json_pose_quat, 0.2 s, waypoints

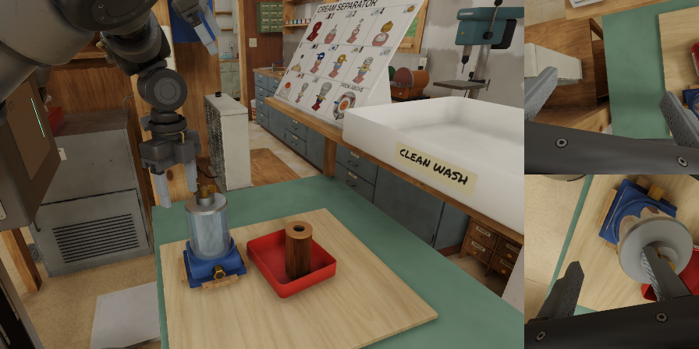R 402 -211 226, 1 0 -100, 81 58 0, 64. L 563 25 505, 49 15 -86, -33 -88 -34, 110. Base. Camera 351 -792 521, 34 84 -42, 92 -38 -3
{"right": {"position": [0.402, -0.211, 0.226], "rotation": [0.004, 0.457, 0.890, 0.000], "gripper": 0.064}, "left": {"position": [0.563, 0.025, 0.505], "rotation": [0.129, -0.942, 0.209, -0.230], "gripper": 0.110}, "base": [0.000, 0.000, 0.000]}

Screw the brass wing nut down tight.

{"right": {"position": [0.426, -0.198, 0.226], "rotation": [-0.001, 0.427, 0.904, -0.001]}, "left": {"rotation": [0.129, -0.942, 0.209, -0.231]}}
